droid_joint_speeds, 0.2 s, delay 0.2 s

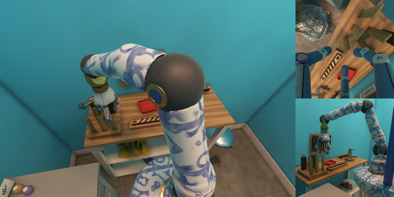R joints -25 17 11 99 -4 64 35, 427 243 194, 0 -1 -100, 100 4 0, 50, tips 0 -40 147, 25 15 147, -25 15 147. Torso joints 525. Base. Camera 19 138 708, 66 -12 -74, -18 -98 0

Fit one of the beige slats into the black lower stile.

[0.00, 0.01, 0.00, -0.02, 0.00, 0.01, 0.00, 0.78, 0.000, -0.016, -0.003, -0.011, -0.003, -0.008, 0.008, -0.004, -0.008, 0.000, 0.000, 0.000, 0.00]
